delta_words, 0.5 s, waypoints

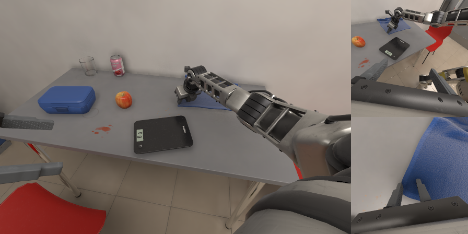R 38 495 655, -21 88 42, 90 0 44, 35. L -231 246 194, 68 58 46, 56 0 -83, 110. Camera 513, 0 68 74, 100 0 0

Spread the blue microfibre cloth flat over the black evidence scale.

R right 10 down 4 away 3 ccw 1 close 27 L away 1
